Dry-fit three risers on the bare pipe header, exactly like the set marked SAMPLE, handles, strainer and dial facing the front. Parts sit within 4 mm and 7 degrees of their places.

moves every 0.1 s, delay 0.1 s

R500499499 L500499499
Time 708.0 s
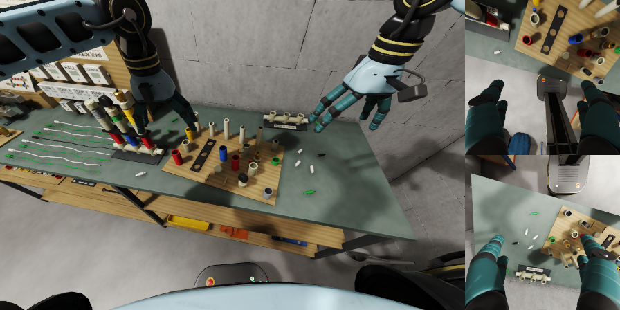C551 R565558323500600500400500493112t519434631i519566631m481566631r481434631e602502256 L456566331500600500600500507112t519566631i519434631m481434631r481566631e401523279 E496550

R500497499 L500497499
R500490499e499491501 L500490499e501491501
R499481499e499482501 L499481499e500482500
R499472498e499474501 L499472498e501475500
R499468498e498472501 L499468498e501472500
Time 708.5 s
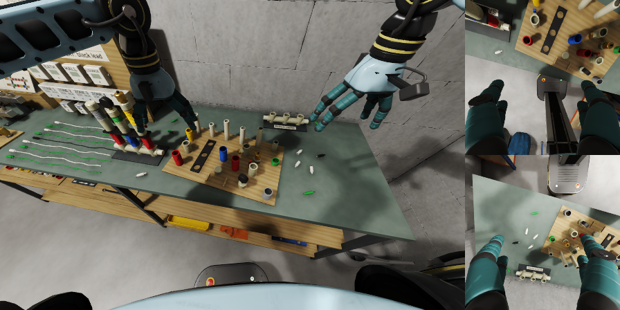C551 R565558323500600500400500493112t519434631i519566631m481566631r481434631e602502255 L456566331500600500600500507112t519566631i519434631m481434631r481566631e401523279 E496550

R500469498e498472501 L500469498e501473501
R500472499e499473501 L500472499e501474501
R500474499e500474502 L500475499e501475501
R499479499e501475502 L500479499e500476501
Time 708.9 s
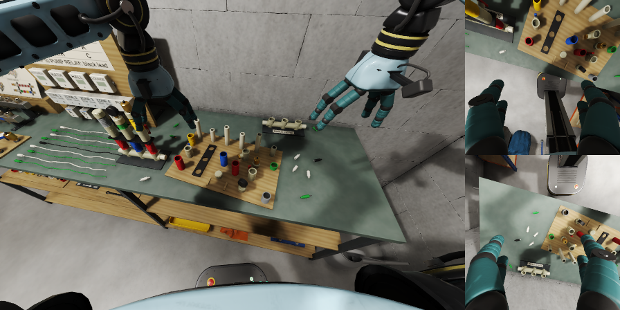C551 R565557323500600500400500493112t519434631i519566631m481566631r481434631e602502255 L456564331500600500600500507112t519566631i519434631m481434631r481566631e401523279 E496550

R499487498e501482502 Le499483501
R499494498
hold
L499499499
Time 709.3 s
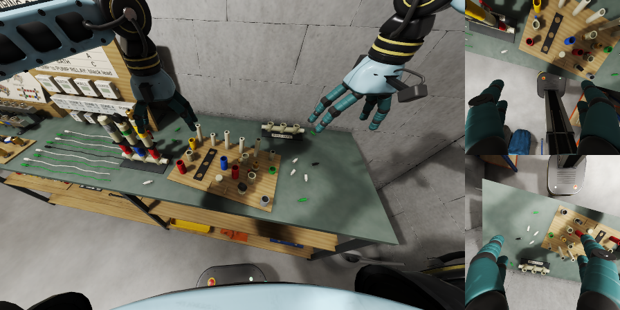C551 R565559323500600500400500493112t519434631i519566631m481566631r481434631e602502256 L457566331500600500600500507112t519566631i519434631m481434631r481566631e401523279 E496550

R500499499
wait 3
R503498498
R510496497501499501500
R518493495502499502500e509504488
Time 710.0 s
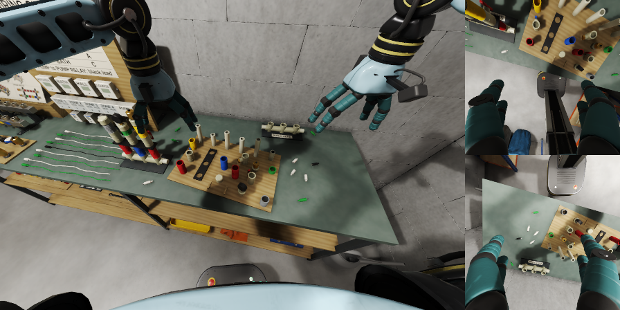C551 R565558323500600500400500493112t519434631i519566631m481566631r481434631e602502255 L456566331500600500600500507112t519566631i519434631m481434631r481566631e401523279 E496550

R527491491503498503500e513507481
R534491488503497504500e517511476
R539492484504495505500e521517472
R541495482504493506500e524523471
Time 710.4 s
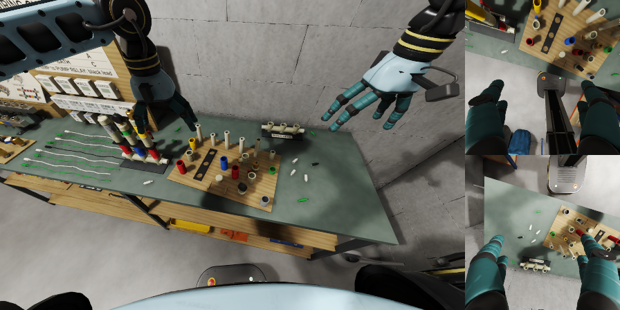C551 R573556321496600503400497491112t519434631i519566631m481566631r481434631e607505249 L456566331500600500600500507112t519566631i519434631m481434631r481566631e401523279 E496550

R540499479504490508500e525530470
R536504478504487510500e526537473
R529510478504482511500
R520515481504477512500e524548485
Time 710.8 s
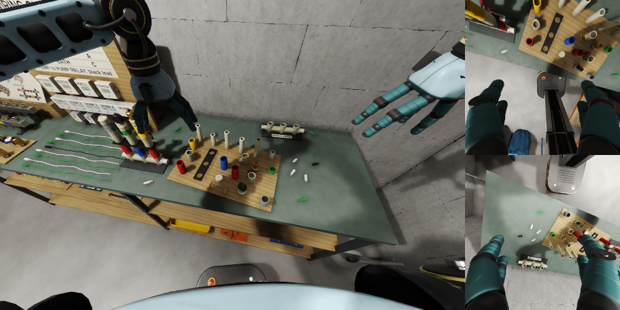C551 R586555315486599507403488480112t519434631i519566631m481566631r481434631e615515239 L456566331500600500600500507112t519566631i519434631m481434631r481566631e401523279 E496550

R509520484505472512500e522553495
R497522489506467511500e519554505
R485521494507461509500e515553516
R475519499509456507500e510547529
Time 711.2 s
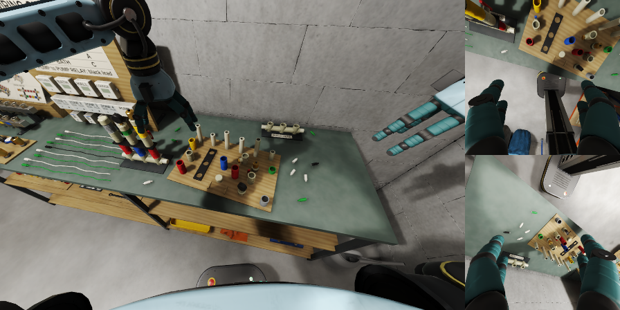C551 R591561310469595506416476452112t519434631i519566631m481566631r481434631e623532235 L456566331500600500600500507112t519566631i519434631m481434631r481566631e401523279 E496550

R466515504511451504500e506542538
R460510507514445502500
R455506509517439498500e495523551 Le501501501
R454503510519435496500e490511552 Le501500501
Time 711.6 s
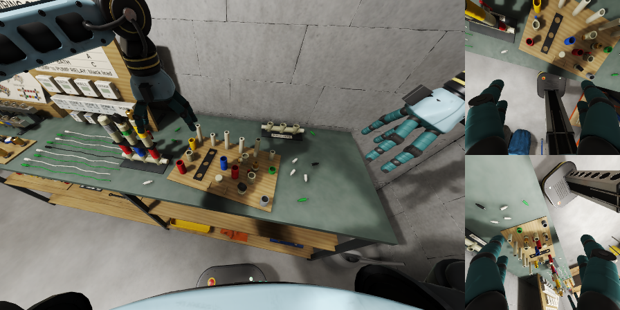C551 R583566310462592500448478417112t519434631i519566631m481566631r481434631e625546245 L456566331500600500600500507112t519566631i519434631m481434631r481566631e401523279 E496550

R454499510520433493500e485499552
R458496509519434490500e483489548
R463494507517438488500e482482542
R469493505515444487500e482479535
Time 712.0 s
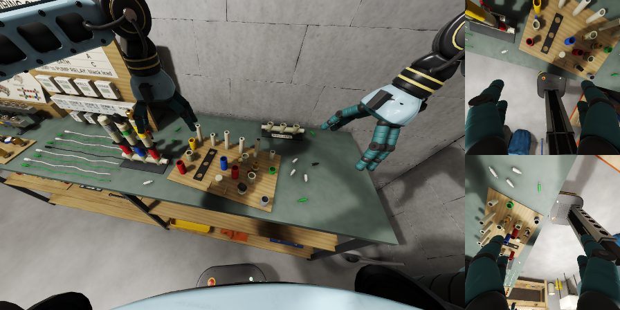C551 R566568314472596493530501405112t519434631i519566631m481566631r481434631e622548262 L456566331500600500600500507112t519566631i519434631m481434631r481566631e401523279 E496550

R475492504512451487500e483477528
R481492503510460488500e485476520
R487493502507468489500e487479515
R491495501505477491500e490485511
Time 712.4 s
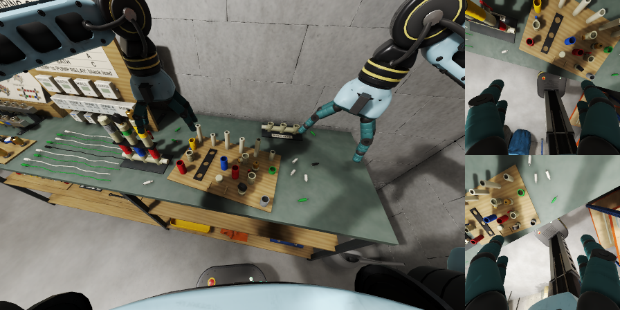C551 R558566316491600496579505439112t519434631i519566631m481566631r481434631e616541273 L456566331500600500600500507112t519566631i519434631m481434631r481566631e401523279 E496550

R495497500503486494500e493490507
Re497496503
hold
R500499498
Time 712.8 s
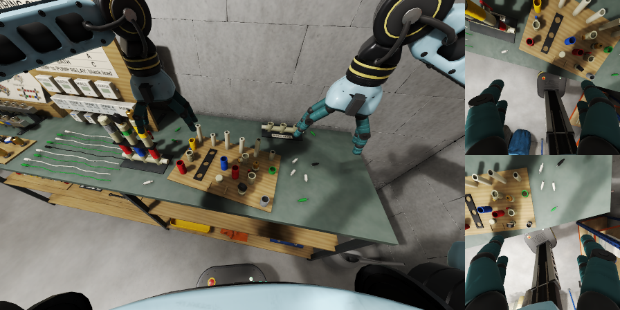C551 R556564317500600500591500458112t519434631i519566631m481566631r481434631e614537275 L456566331500600500600500507112t519566631i519434631m481434631r481566631e401523279 E496550

hold
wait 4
R499499498
R499499498500499500500
hold
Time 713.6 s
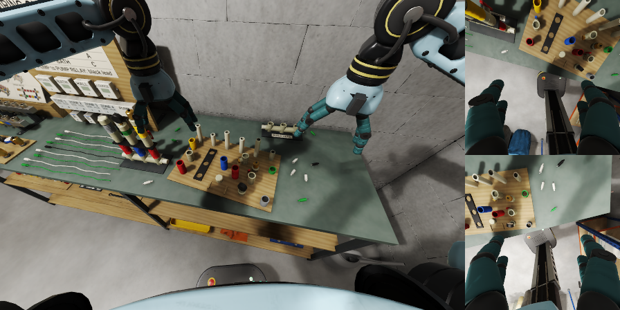C551 R556564317500600500591500458112t519434631i519566631m481566631r481434631e614537275 L456566331500600500600500507112t519566631i519434631m481434631r481566631e401523279 E496550

hold
hold
L493499488
L487498477
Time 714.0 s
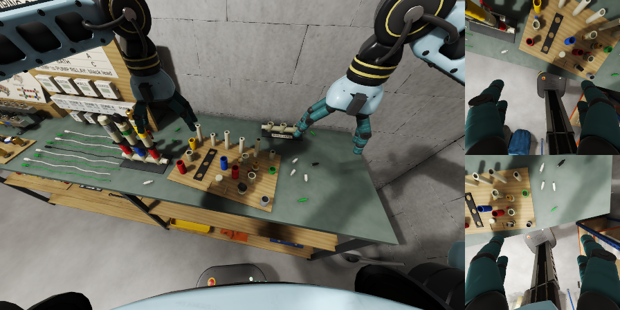C551 R556564317500600500591500459112t519434631i519566631m481566631r481434631e614537275 L456566331500600500600500507112t519566631i519434631m481434631r481566631e401523279 E496550

L478497463
L473497453
L470498448
R499499498 L469498446
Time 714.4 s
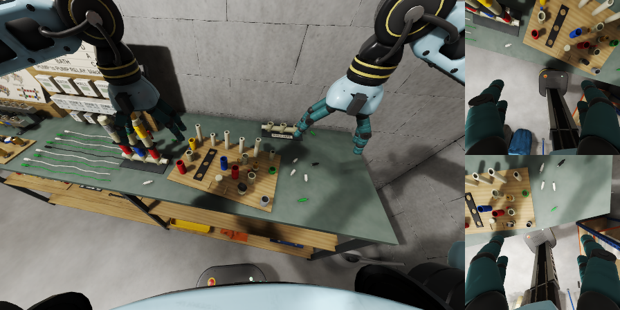C551 R556564317500600500591500459112t519434631i519566631m481566631r481434631e614537275 L449566319500600501600500507112t519566631i519434631m481434631r481566631e393524272 E496550

L469498446e468512458
L469497446
L469497446
L470497447
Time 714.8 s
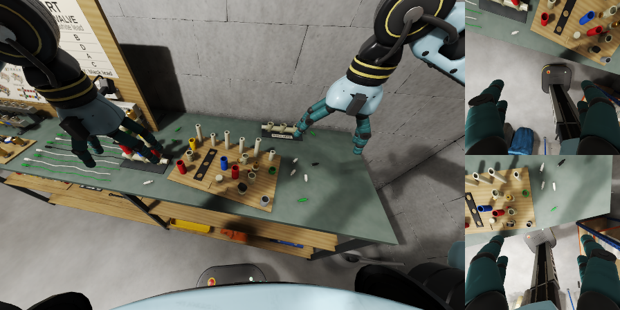C551 R556564317500600500591500459112t519434631i519566631m481566631r481434631e614537275 L439565301500600501600500507112t519566631i519434631m481434631r481566631e381529258 E496550

L474498454
L480499464
L488499478
L495499489
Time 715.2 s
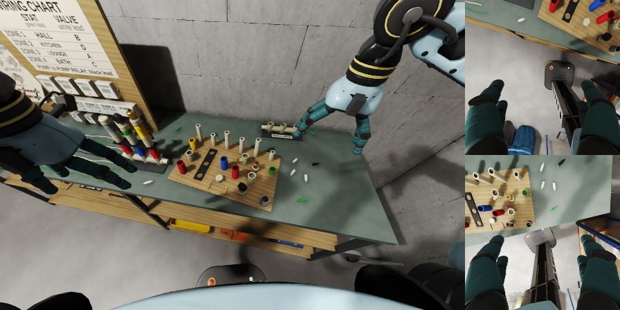C551 R556564317500600500591500459112t519434631i519566631m481566631r481434631e614537276 L431565287500600501600500507112t519566631i519434631m481434631r481566631e375537245 E496550

hold
hold
hold
hold
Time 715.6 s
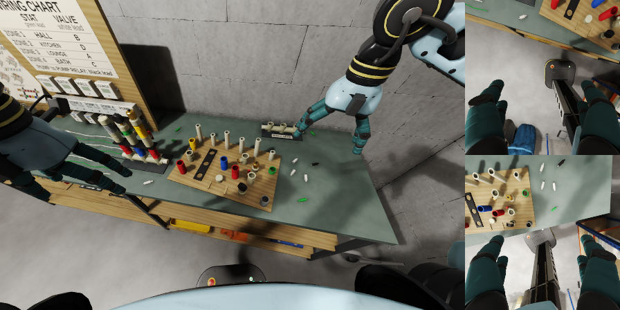C551 R556564317500600500591500459112t519434631i519566631m481566631r481434631e614537275 L430564286500600500600500507112t519566631i519434631m481434631r481566631e374538242 E496550

hold
hold
L500499498
hold
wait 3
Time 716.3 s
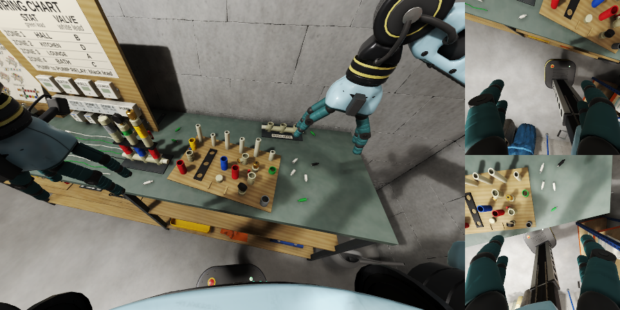C551 R556564317500600500591500459112t519434631i519566631m481566631r481434631e614537275 L430564285500600500600500507112t519566631i519434631m481434631r481566631e374538242 E496550

B500499504
B499497512
B498494521
B498492530
B498490538
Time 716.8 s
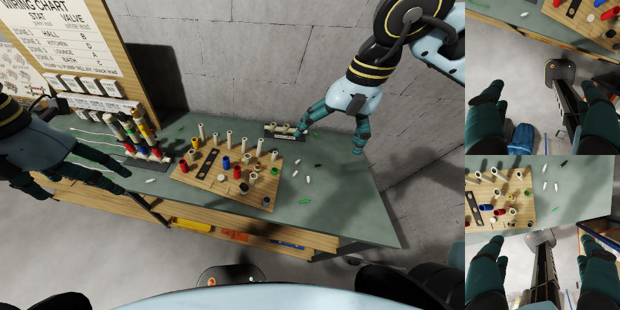C551 R556564317500600500591500459112t519434631i519566631m481566631r481434631e614537275 L430564285500600500600500507112t519566631i519434631m481434631r481566631e374538242 E496550

B497487546
L500500499 B497485553
B497484560
B496483566
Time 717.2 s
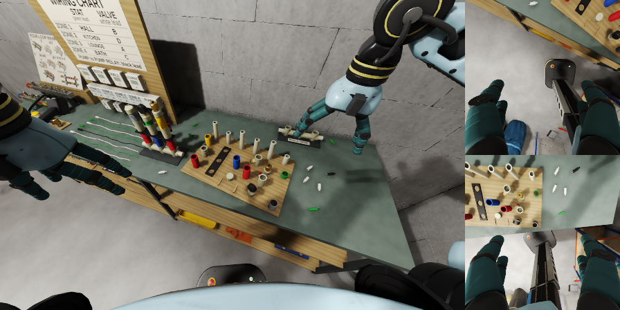C551 R556564317500600500591500459112t519434631i519566631m481566631r481434631e614537275 L430564285500600500600500507112t519566631i519434631m481434631r481566631e374538242 E496550

B496481571
B496479576
B496478579
B495478582
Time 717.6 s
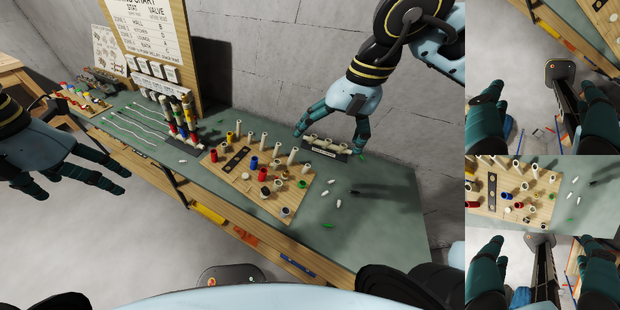C551 R556564317500600500591500459112t519434631i519566631m481566631r481434631e614537276 L430564285500600500600500507112t519566631i519434631m481434631r481566631e374538242 E496550

B495477584
B495477585
B496477584
B496477583
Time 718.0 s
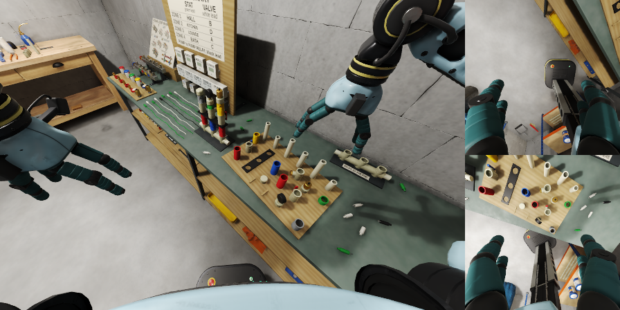C551 R556564317500600500591500459112t519434631i519566631m481566631r481434631e614537276 L430564285500600500600500507112t519566631i519434631m481434631r481566631e374538242 E496550

B496478582
B496479579
B496480575
B496481570
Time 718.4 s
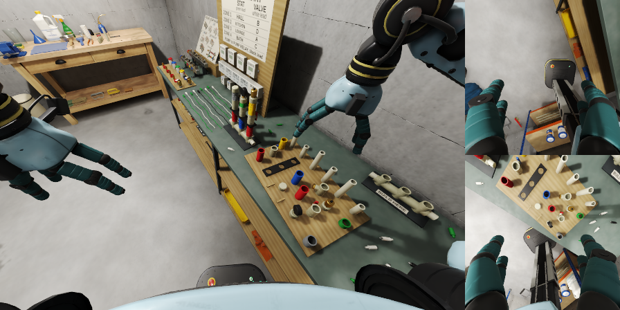C551 R556564317500600500591500459112t519434631i519566631m481566631r481434631e613537276 L430564285500600500600500507112t519566631i519434631m481434631r481566631e374538242 E496550

B496482564
B496484558
B497486552
B497488544
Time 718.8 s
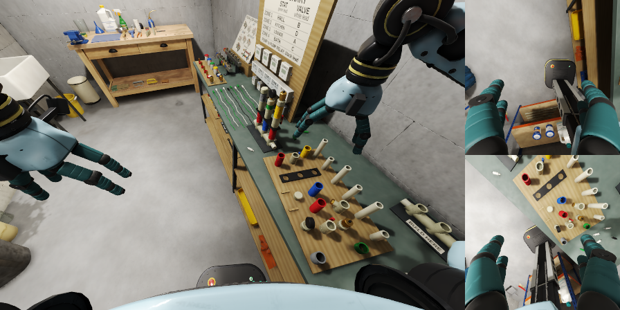C551 R556564317500600500591500459112t519434631i519566631m481566631r481434631e614537276 L430564285500600500600500507112t519566631i519434631m481434631r481566631e374538242 E496550

B498490536
B498493528
B499495519
B499497510
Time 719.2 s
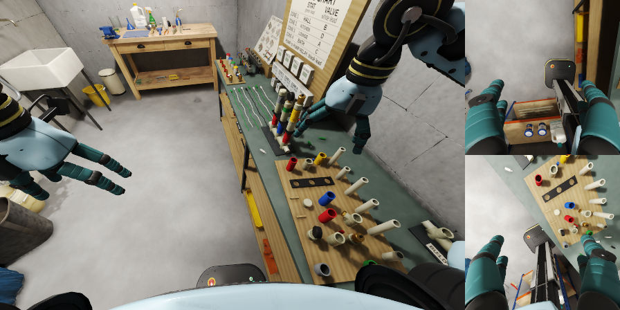C551 R556564317500600500591500459112t519434631i519566631m481566631r481434631e613537276 L430564285500600500600500507112t519566631i519434631m481434631r481566631e373538242 E496550

hold
hold
hold
E493499
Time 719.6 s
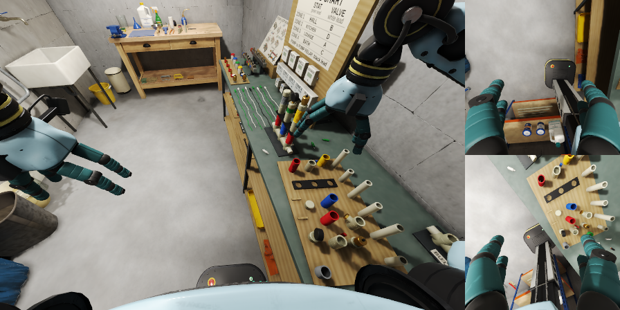C551 R556564317500600500591500459112t519434631i519566631m481566631r481434631e614537276 L430564285500600500600500507112t519566631i519434631m481434631r481566631e374538242 E496550

E473497
E443494
E409490
E379487
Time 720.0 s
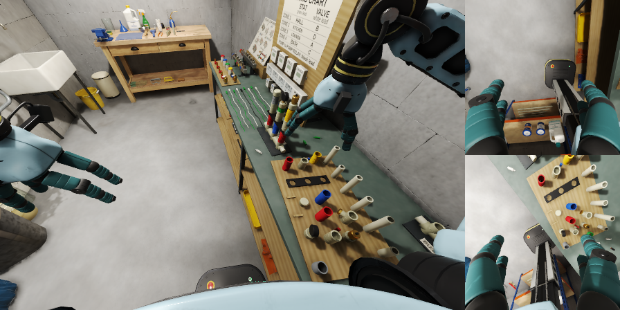C550 R548564322500600500594500467112t519434631i519566631m481566631r481434631e609537286 L425565279500600500599500516112t519566631i519434631m481434631r481566631e373538231 E491550

E358485
E349483
E351484
E364485
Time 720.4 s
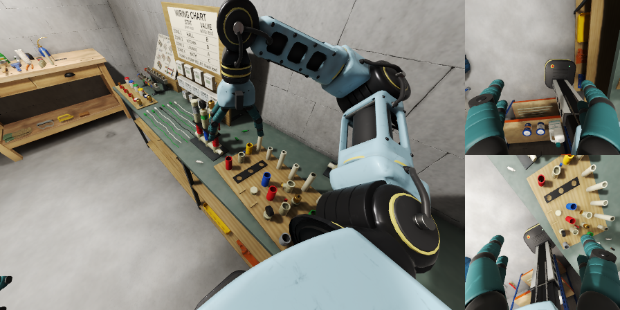C547 R493566333500600500598500521112t519434631i519566631m481566631r481434631e564538334 L411566232500600500576500565112t519566631i519434631m481434631r481566631e391539164 E459547

E387488
E420491
hold
hold
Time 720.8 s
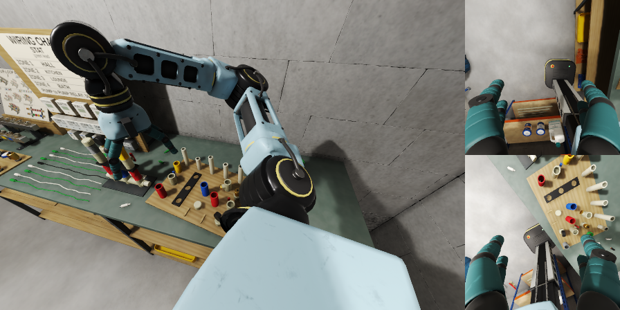C543 R442567315500600500574500567112t519434631i519566631m481566631r481434631e503539352 L421567187500600500534500594112t519566631i519434631m481434631r481566631e438540119 E430543

hold
hold
hold
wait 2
R503506512500504500500t500509500i500491500m500491500r500509500
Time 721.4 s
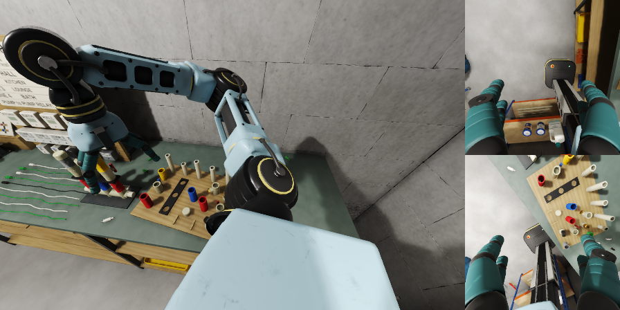C543 R436567311500600500570500572112t519434631i519566631m481566631r481434631e495539352 L424567182500600500527500596112t519566631i519434631m481434631r481566631e446541114 E426543

R505513525500509500500t500512500i500488500m500488500r500512500
R507521541500514500500t500511500i500489500m500489500r500511500
R509526551500517500500t500511499i500490499m500490499r500510499
R511529556500519500500t500511500i500489500m500489500r500511500
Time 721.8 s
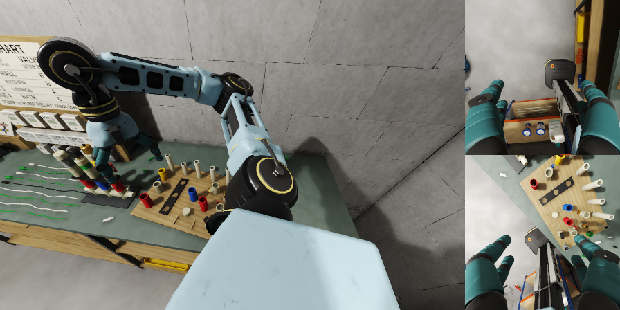C543 R438572320501600500577500564092t519446631i519554632m481554632r481445632e500542353 L424567182500600500527500596112t519566631i519434631m481434631r481566631e446541115 E426543

R512531557501520500500t500511500i500489500m500489500r500511500
R515532555501520500500t500512500i500488500m500488500r500512500
R519532553501521500500t500512500i500489500m500489500r500511500
R524533550501522501500t500512500i500489500m500489500r500511500
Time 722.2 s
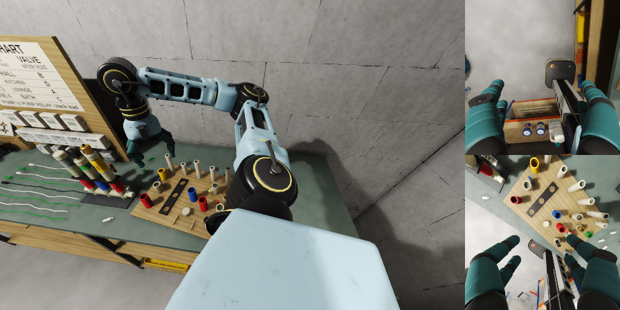C543 R441582339501600499589500545065t519460631i519542631m481542631r481458631e511549355 L424567182500600500527500596112t519566631i519434631m481434631r481566631e446541114 E426543

R529533546501522500500t500512500i500488500m500488500r500512500
R534534542501523500500t500511500i500488500m500488500r500512500
R538534539501523500500t500505500i500489500m500489500r500511500
R542533535501523500500t500504500i500494500m500494500r500506500e541512487
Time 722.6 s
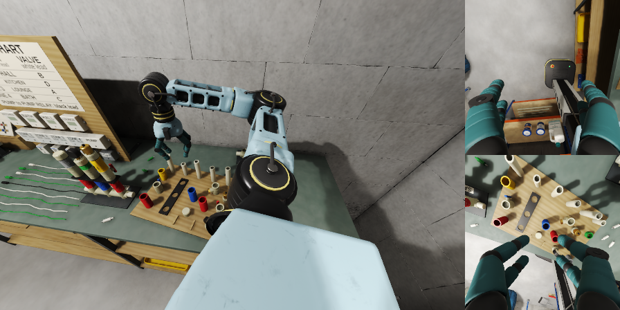C543 R451594354500600499598500520038t519475631i519529632m481529632r481471632e524553354 L424567182500600500527500596112t519566631i519434631m481434631r481566631e445541114 E426543

R545533530501522500500i500497499m500497499r500503499e542513485
R549532524501521500500t500507499i500493498m500493498r500507498
R552532519501521500500t500501500i500498500m500498500r500502500
R556531515501520500500t500499500
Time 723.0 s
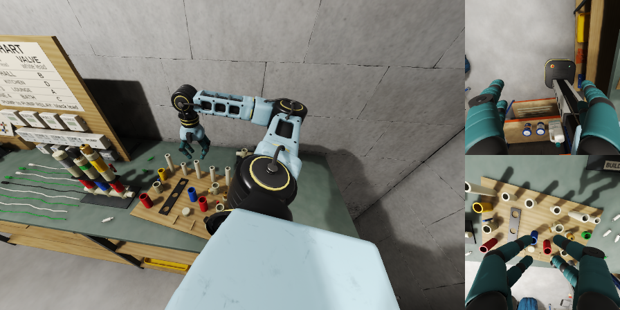C543 R466605365500600500600500494027t519479631i519522630m481522630r481478630e538557349 L424567182500600500527500596112t519566631i519434631m481434631r481566631e445541114 E426543

R558531512501520500500e543508471
R558531510500520500500i500501500m500501500e540509469
R554532509500519499500
R542532506500514499500
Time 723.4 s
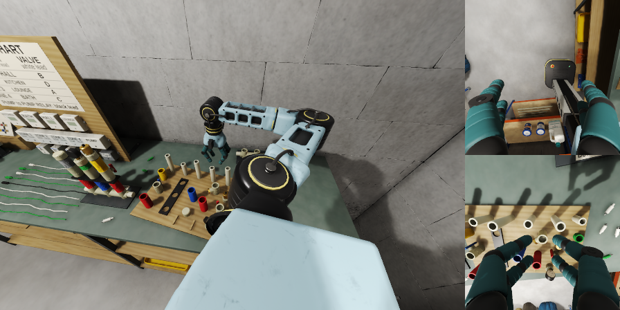C543 R485616369499600500596501471030t519477631i519523631m481523631r481477631e553561340 L424567182500600500527500596112t519566631i519434631m481434631r481566631e445541114 E426543

R528531504500509499500
R515521501
R506511500
hold
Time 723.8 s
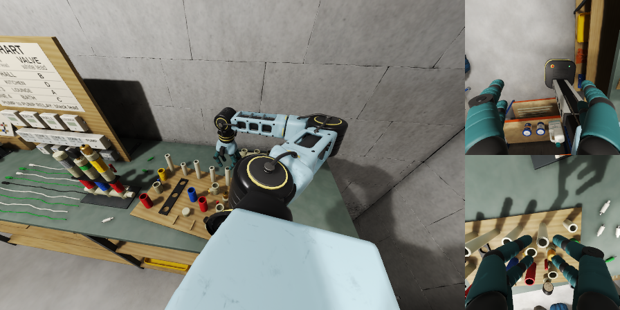C543 R494626371500600500592500461030t519477631i519523631m481523631r481477631e560561334 L424567182500600500527500596112t519566631i519434631m481434631r481566631e445541114 E426543

hold
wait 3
R499499500
hold
R499499500
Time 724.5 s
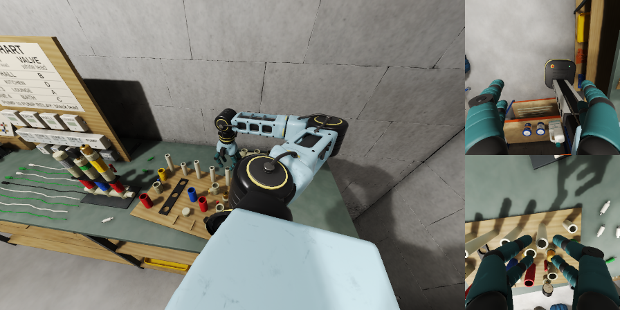C543 R494626371500600500592500461030t519477631i519523631m481523631r481477631e560561334 L424567182500600500527500596112t519566631i519434631m481434631r481566631e445541114 E426543

hold
hold
hold
R500507499t500505500i500495500m500495500r500506500
R500514498e500504500
